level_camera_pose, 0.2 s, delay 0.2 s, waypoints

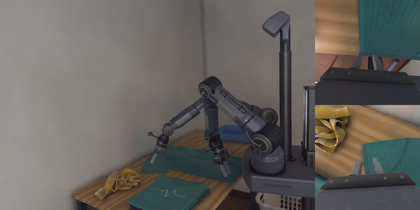R -74 566 1471, -49 87 7, 15 0 99, 32. L 338 602 1289, 28 94 -20, 60 -1 80, 32. Base. Camera 1404, -1 15 99, 100 8 0
R481641618451587507515500599032 L584650572528594480560499580032 B500500500

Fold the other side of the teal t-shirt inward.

R471651620444583506510500599032 L585652572528594480559500581032
